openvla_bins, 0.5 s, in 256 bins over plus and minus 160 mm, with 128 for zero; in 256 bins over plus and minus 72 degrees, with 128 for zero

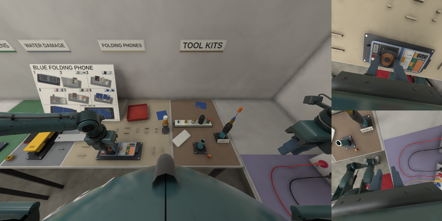R 379 122 338, 0 70 72, 100 0 0, 26. L -267 182 532, 1 70 72, 100 -1 0, 37. Base. Head 0 46. Camera 1359, 0 -69 -72

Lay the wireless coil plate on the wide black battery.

128 128 128 128 128 128 60 128 130 132 128 128 128 85 128 128 128 128 128
